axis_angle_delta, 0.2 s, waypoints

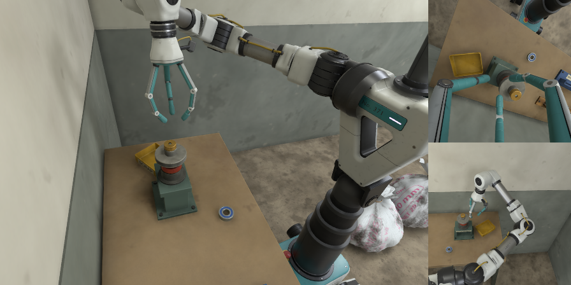R 506 -286 259, -1 17 -98, 17 97 17, 46, tips 0 -30 200, 25 14 199, -25 14 199. Camera 665 283 648, -35 -69 -63, -91 41 6

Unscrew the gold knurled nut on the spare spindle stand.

position: 1.5 3.6 1.5; rotation: -1.00 0.02 -0.01 4.6; gripper: 4.6; thumb: 0.0 0.0 0.0; index: 0.0 0.0 0.0; middle: 0.0 0.0 0.0
